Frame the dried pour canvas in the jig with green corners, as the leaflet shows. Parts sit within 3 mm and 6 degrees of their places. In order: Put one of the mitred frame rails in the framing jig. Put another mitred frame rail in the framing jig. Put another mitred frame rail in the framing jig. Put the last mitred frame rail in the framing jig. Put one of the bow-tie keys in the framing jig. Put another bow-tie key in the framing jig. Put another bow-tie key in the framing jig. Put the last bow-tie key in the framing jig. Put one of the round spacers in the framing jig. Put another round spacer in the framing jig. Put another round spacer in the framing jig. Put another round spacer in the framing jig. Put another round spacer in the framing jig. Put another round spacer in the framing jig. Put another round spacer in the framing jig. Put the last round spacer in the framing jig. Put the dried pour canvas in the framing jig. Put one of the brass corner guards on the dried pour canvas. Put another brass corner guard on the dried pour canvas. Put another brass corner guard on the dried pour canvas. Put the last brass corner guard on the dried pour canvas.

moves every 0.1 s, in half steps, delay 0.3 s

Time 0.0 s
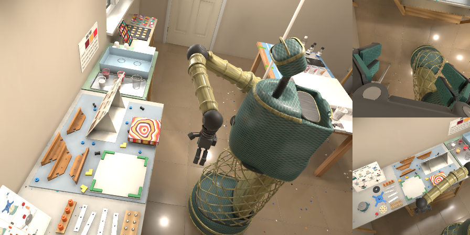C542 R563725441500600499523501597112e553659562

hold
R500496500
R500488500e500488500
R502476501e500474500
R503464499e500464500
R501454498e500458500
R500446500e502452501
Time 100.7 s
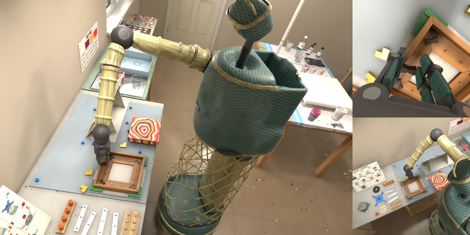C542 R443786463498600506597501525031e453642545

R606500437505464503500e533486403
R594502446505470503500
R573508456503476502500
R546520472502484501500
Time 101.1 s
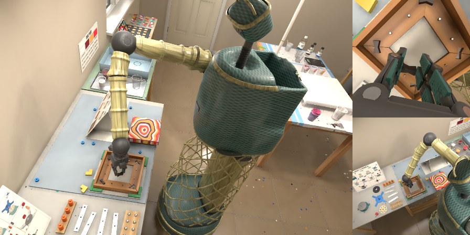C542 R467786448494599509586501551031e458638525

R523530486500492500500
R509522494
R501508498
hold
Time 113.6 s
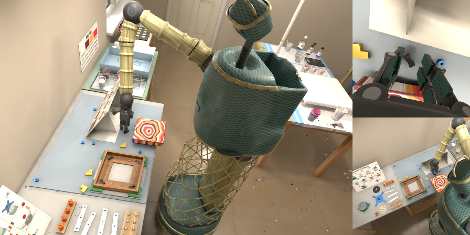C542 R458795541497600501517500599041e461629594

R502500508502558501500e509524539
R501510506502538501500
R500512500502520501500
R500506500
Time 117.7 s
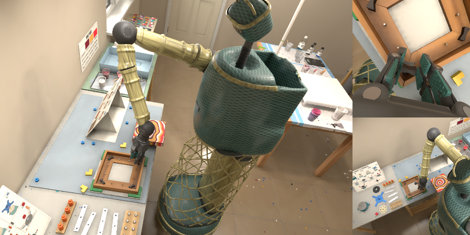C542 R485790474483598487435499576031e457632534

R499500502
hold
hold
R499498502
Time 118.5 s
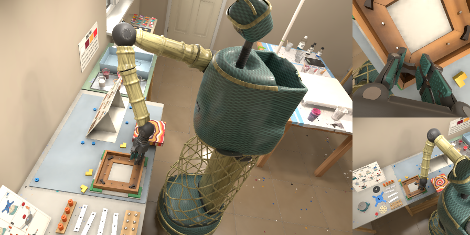C542 R485791474483598487436499577031e457633535

R500512496497498501500
R499524494
R499524497499500502500
R501518498
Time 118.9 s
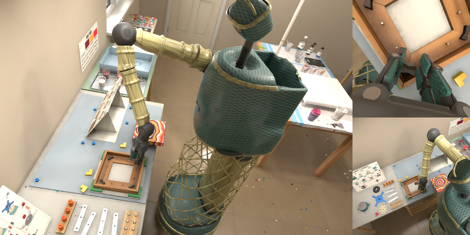C542 R485792474483598486436500576031e457633535

R503508499
R503504502500500500500
R502506501504500493500
R498510499511500486500
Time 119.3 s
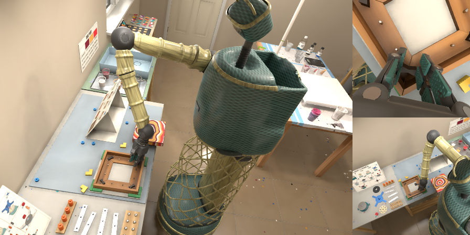C542 R485796473483597485435500576031e455639535

R496508495515500484500
R496508495514500485500
R496506495
hold
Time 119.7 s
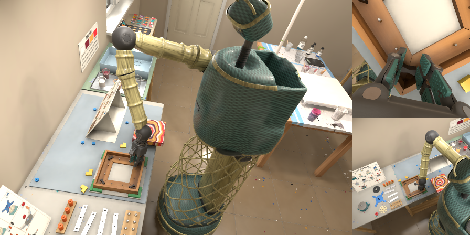C542 R485797473488599489435501576031e457636530

R499502502
hold
R499504502
R498510499501500498500
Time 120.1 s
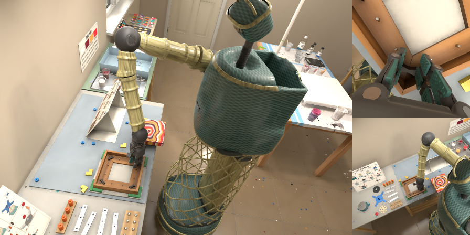C542 R484798472495600495435501576031e462630518

R499516497
R499514497
R499510497500500500510
R499508497499500502506
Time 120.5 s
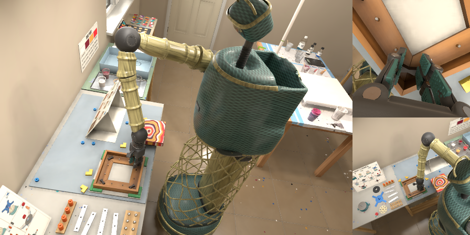C542 R484798472496600495435501576031e463630518

Re490514515
hold
R499498502
R500476500
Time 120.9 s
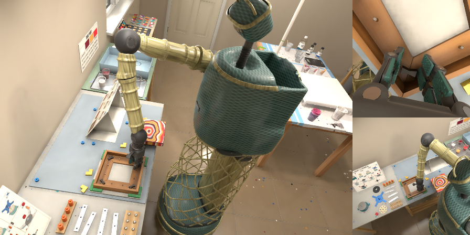C542 R484800472496600496435501576037e463631516

R500452500
R500438507500504500500e520436510
R503440518501512498500e516442524
R502460542502534497500
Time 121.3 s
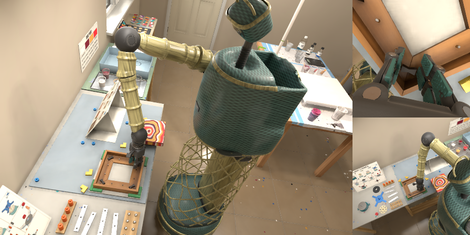C542 R484798472495600495435501576037e463630518

R502484568503554495500
R502498587503568495500
R503506592503572495500e463528618
R504522580500564496500
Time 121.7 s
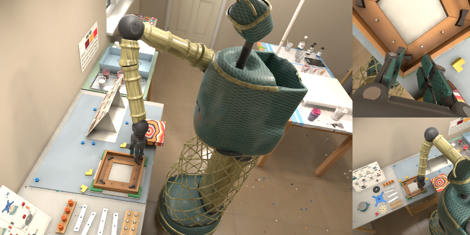C542 R484786479496600497450501587037e465618524

R504540564500552496500
R501550539502532497500
R500548514501512498500
R501530503500504500500
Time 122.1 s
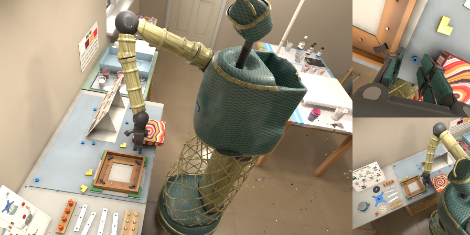C542 R485789497499600499499501600037e458625548

hold
hold
hold
hold
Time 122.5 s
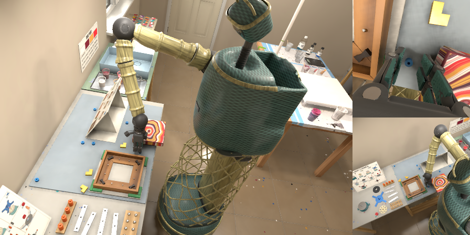C542 R485797501500600500509500600037e454635554

hold
R501500498
R500500496
hold
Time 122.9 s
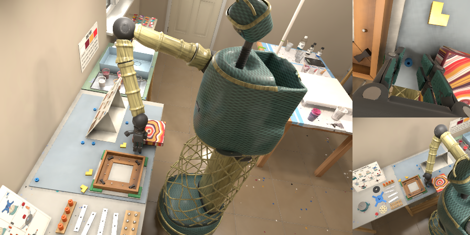C542 R485797501500600500509500600037e454635555

hold
hold
hold
R502514501502500501500
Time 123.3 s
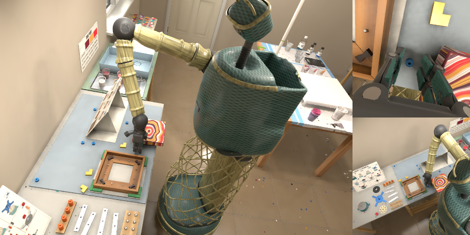C542 R485797500500600500509500600037e454635554

R500528500
R500534500
R500530500
R502518501
hold
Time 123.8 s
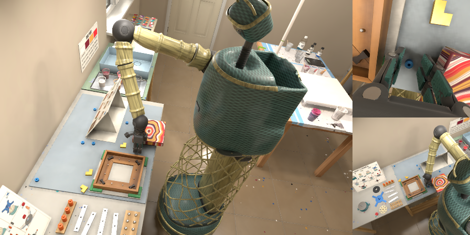C542 R485800501500600500509500600037e453638553

hold
R499498497500498500463
Re498502506
R500500500
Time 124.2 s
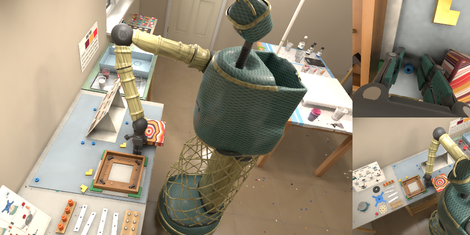C542 R485805501500600500509500600037e452643553

hold
hold
hold
hold
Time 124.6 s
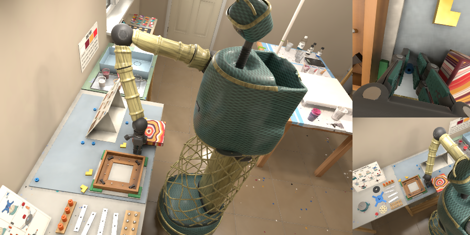C542 R485804500500600500508500600019e452643553

hold
R502502501
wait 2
R502476501
R501448498
R501434491
R499436478
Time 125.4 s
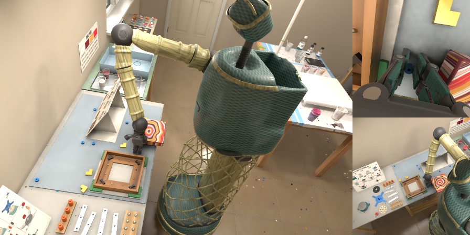C542 R485804501500600500508500600018e452643554

R497458448
R495482419500500500500e512488436
R495496392e508508424
R492500379
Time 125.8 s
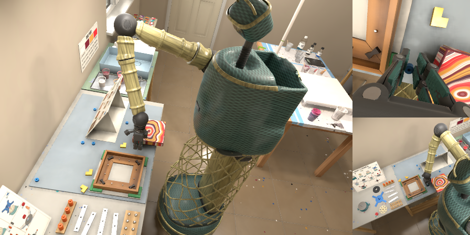C542 R485790497500600500508500600018e456630552

R492500374
R494500375497500501500
R494502390
R495510411
